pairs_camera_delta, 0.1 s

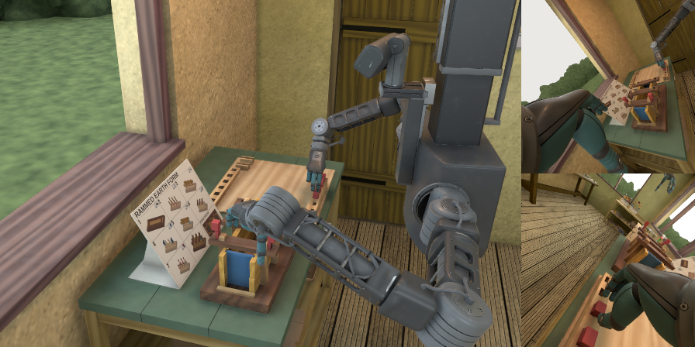R 217 48 2079, -5 88 48, -27 45 -85, 30, tips 15 24 124, 23 69 125, 6 69 125, -10 40 66. L -22 145 1174, -11 74 66, 38 64 -66, 96, tips 15 12 123, 21 -106 124, 4 -106 125, -13 -107 122. Base. Camera 1104, 0 -89 -46

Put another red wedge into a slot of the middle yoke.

R: position x=+0 y=+8 z=+2 rotation rx=+0.0 ry=+0.4 rz=+0.2 grip=+1 thumb thumb_x=+0 thumb_y=+0 thumb_z=+0 index index_x=+0 index_y=+0 index_z=+0 middle middle_x=+0 middle_y=+0 middle_z=+0 ring ring_x=+0 ring_y=+0 ring_z=+0 | base forward=+0 left=+0 turn_left=+0.0
